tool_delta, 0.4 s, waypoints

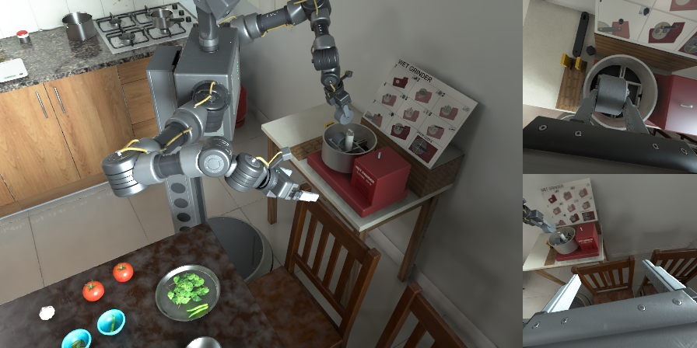R 98 813 848, 70 59 41, 54 -5 -84, 110. L 325 1005 1486, 35 92 20, 49 0 -87, 45. Base. Camera 1314, -1 67 74, 100 1 0

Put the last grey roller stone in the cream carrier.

R500500499500500500500 L505579512499501500490 B500500500
